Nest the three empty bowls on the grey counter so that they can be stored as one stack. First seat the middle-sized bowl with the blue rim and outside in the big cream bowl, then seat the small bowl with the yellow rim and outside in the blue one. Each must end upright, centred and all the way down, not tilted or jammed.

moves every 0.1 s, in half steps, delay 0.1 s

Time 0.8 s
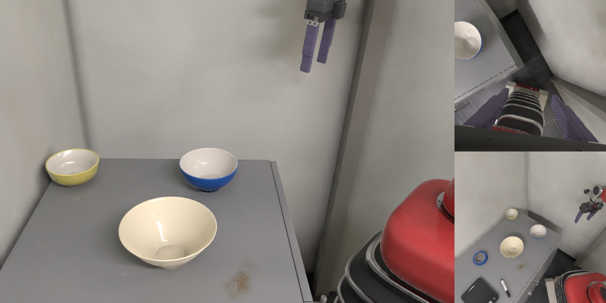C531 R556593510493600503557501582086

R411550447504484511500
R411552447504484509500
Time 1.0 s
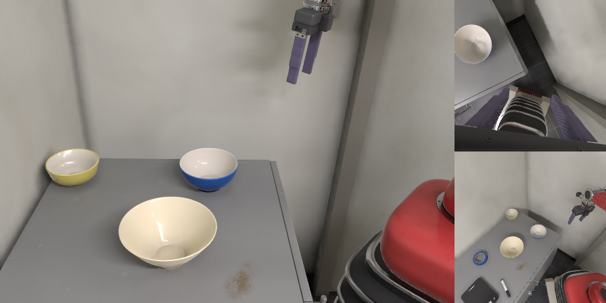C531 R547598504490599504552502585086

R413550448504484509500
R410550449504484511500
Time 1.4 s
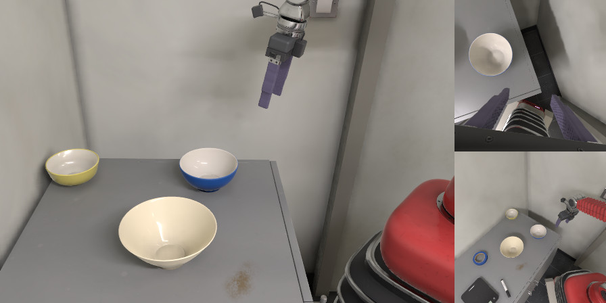C531 R528610493483598506542502591086

R411550447504484511500
R411550447504484511500
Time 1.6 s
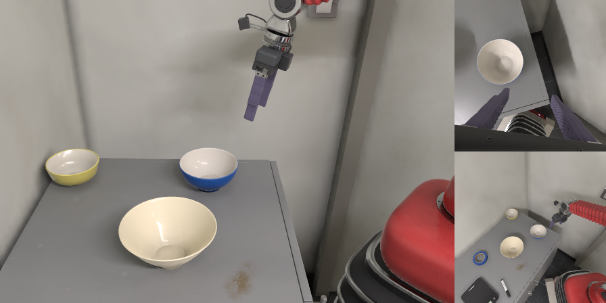C531 R519615487480598506536501593086

R411550447504482511500
R411550447504484511500
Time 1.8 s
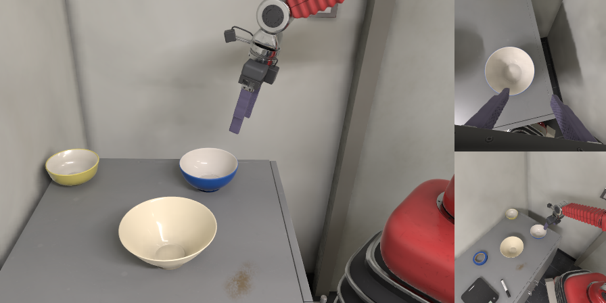C531 R509621481476597507531501595086

R422544454504486509500
R438534463503488507500
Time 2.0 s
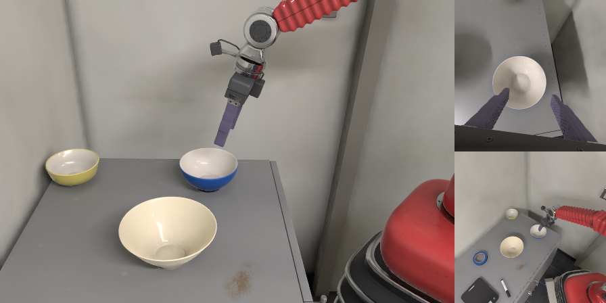C531 R500627475473596507525500597086

R460520478501492506500
R482506490
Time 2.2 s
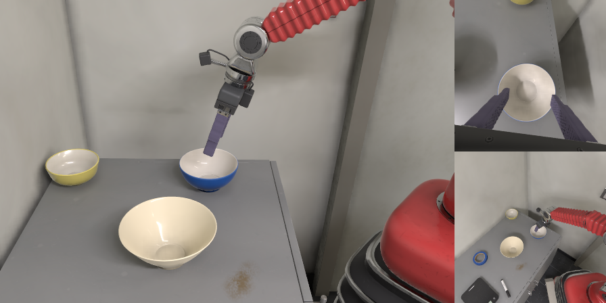C531 R494630472471596507521500598086

hold
hold
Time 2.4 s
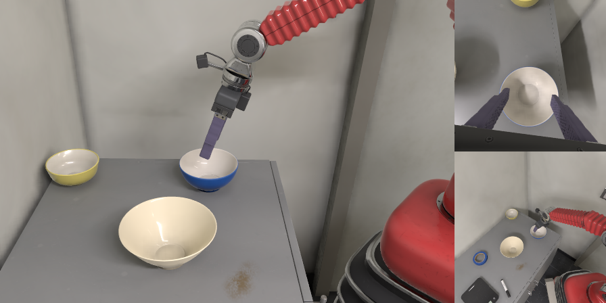C531 R493631471470595506521500598086

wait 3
R502496500
hold
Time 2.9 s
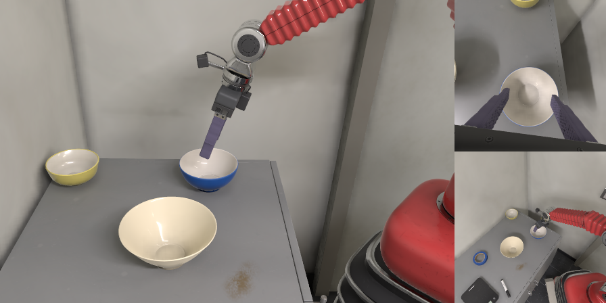C531 R493631471470595506521500598086

hold
R500500500
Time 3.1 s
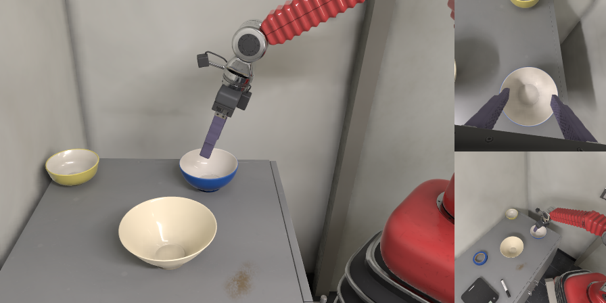C531 R493630471470595506521500598086

R498514502
R496530501
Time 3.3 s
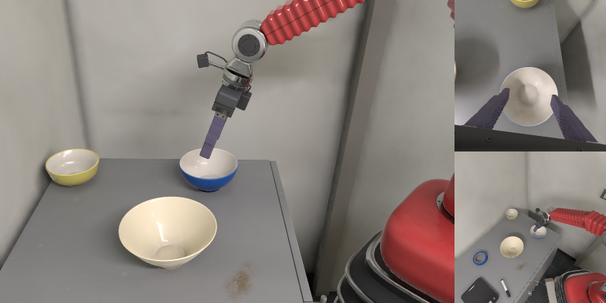C531 R493631471470595506521500598086

R494546501
R494552501
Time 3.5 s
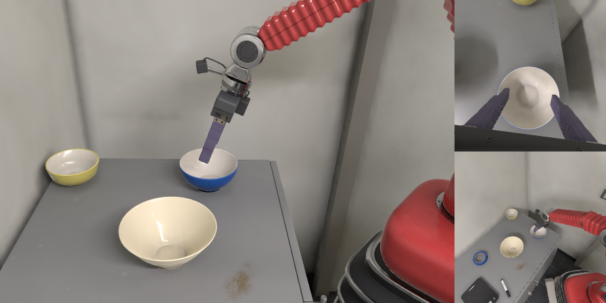C531 R492635471470595506521500598086

R496548501
R500536502500500500540
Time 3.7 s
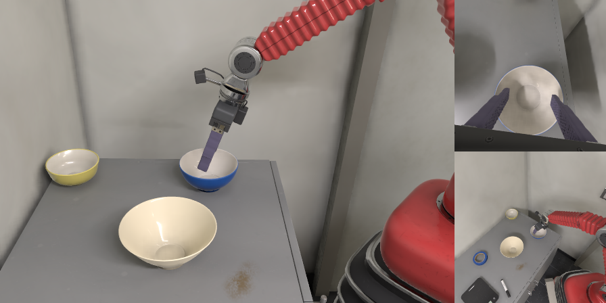C531 R492641472470595506521500598086

R500522500500500500540
R500512500502500500540
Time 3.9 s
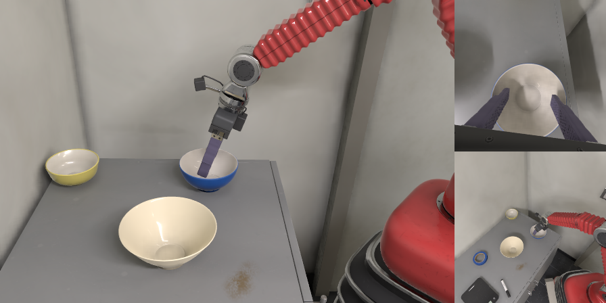C531 R492644472470595506521500598086

R500504500502500500540
hold
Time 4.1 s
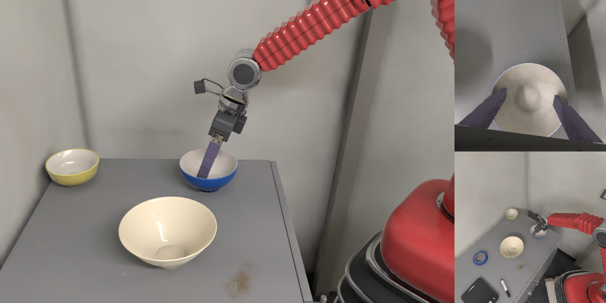C531 R491646472470595507521500598096

hold
hold
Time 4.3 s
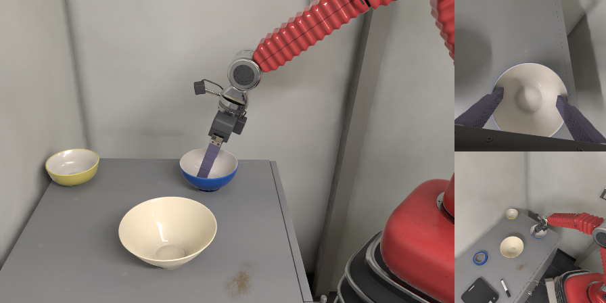C531 R491646472470595507521499598110

hold
hold
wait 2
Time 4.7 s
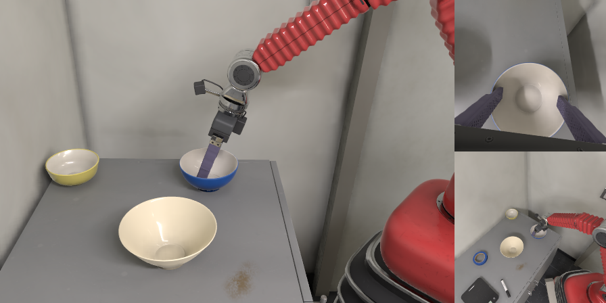C531 R491646472470595507521499598112

hold
R500480498
R501462496
R499438494
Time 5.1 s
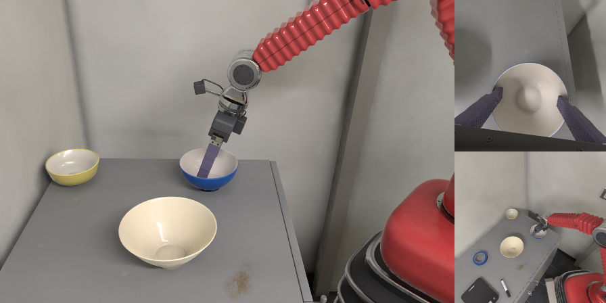C531 R491646472470595507521499598112

R498420489
R496408479
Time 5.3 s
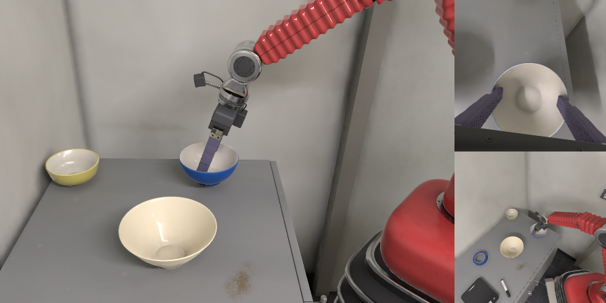C531 R491640471470595507521499598112

R491410465500496502500
R484428440498490500500
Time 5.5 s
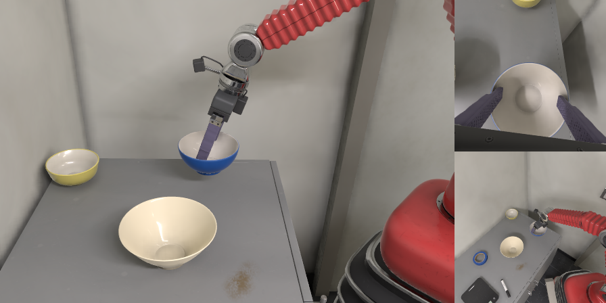C531 R491630469470595507521499598112

R476450416500486500500
R471476400500482500500
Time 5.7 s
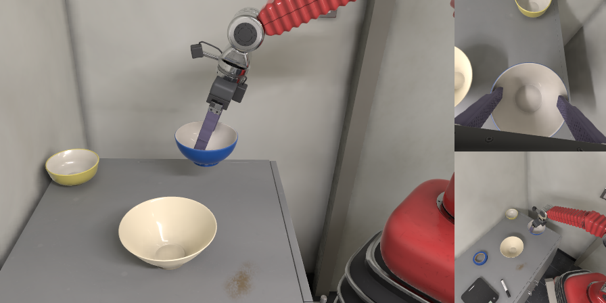C531 R490623465469595506518500598112

R471492392500480500500
R469502392500480502500
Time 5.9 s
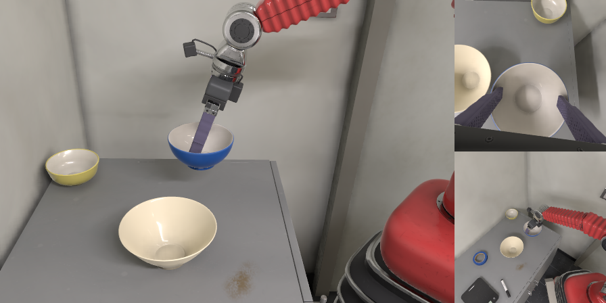C531 R487619455470595504513499599112

R469502390500480502500
R469500392498480500500
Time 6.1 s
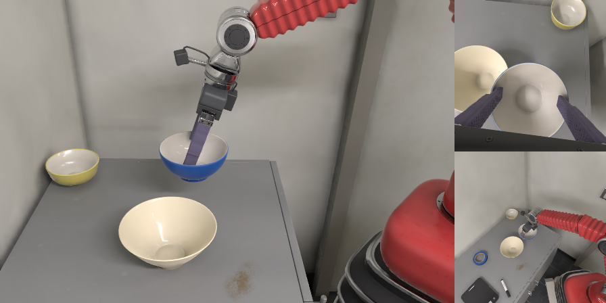C531 R484620443470595502505499600112

R471502392498480500500
R472502396500482502500
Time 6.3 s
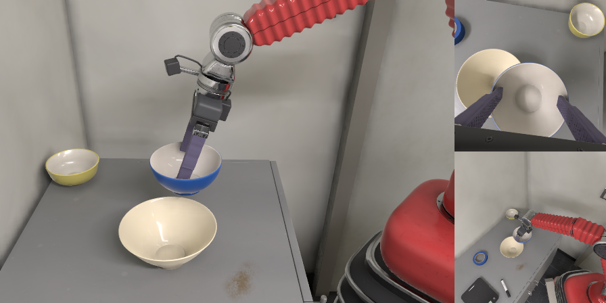C531 R480620429469595499496500600112

R475500403500484502500
R479498424498486500500
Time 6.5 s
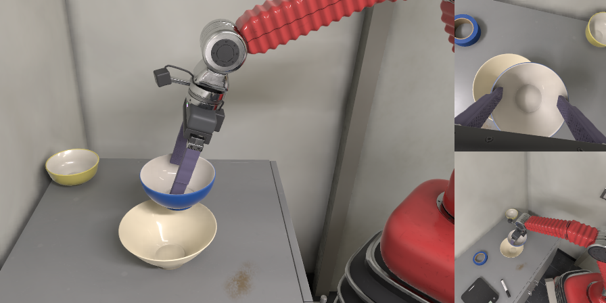C531 R478621420470595497490500600113

R486498446498490500500
R493498472
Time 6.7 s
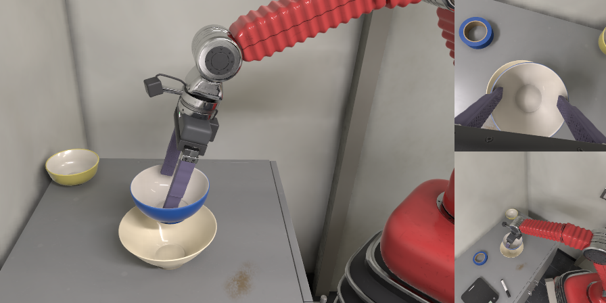C531 R475621408470595495484500599113

R498496491500498502500
hold
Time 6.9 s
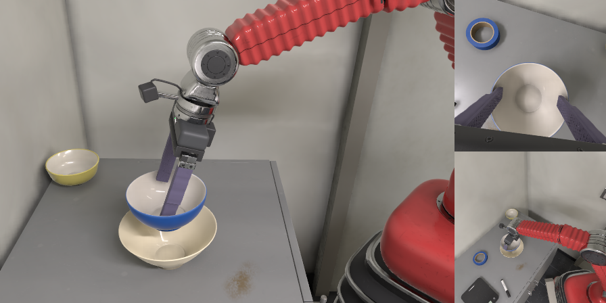C531 R474622405470595495482500598113

hold
hold
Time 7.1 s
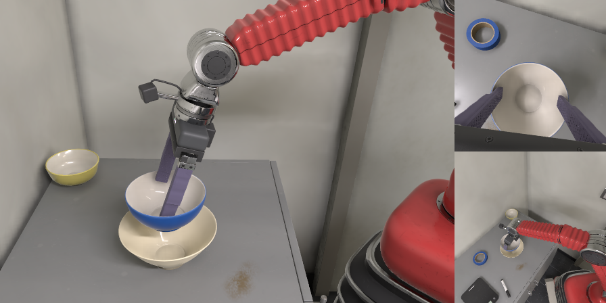C531 R474622405470595494481500598113

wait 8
R502514500
R502536498
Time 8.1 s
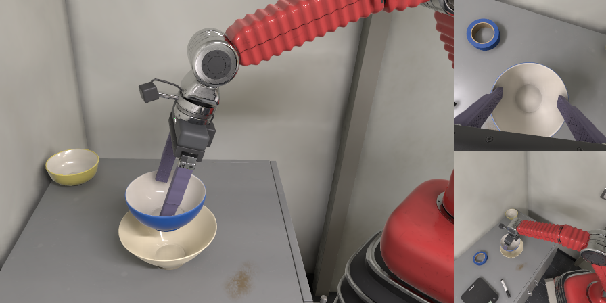C531 R474622405470595494481500598113

R502554498
R502562498
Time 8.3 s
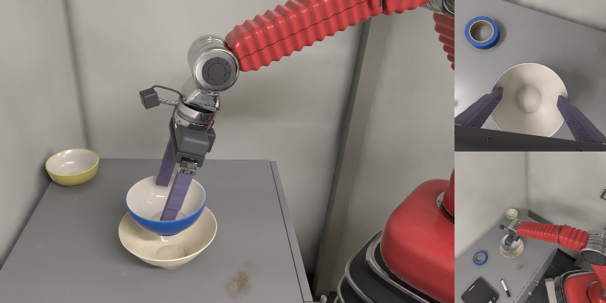C531 R474626405469595494481500598113

R502556500
R502544500
